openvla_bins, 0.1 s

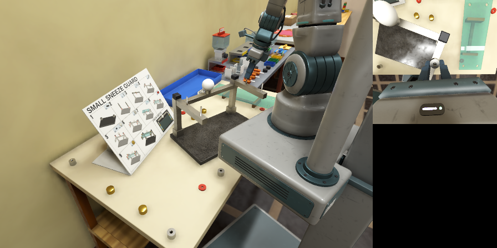R 268 -216 983, -18 73 66, 50 -51 70, 23. Base. Camera 630, -2 -83 -56

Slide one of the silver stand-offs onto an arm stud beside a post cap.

128 131 130 128 128 128 0 128 128 128
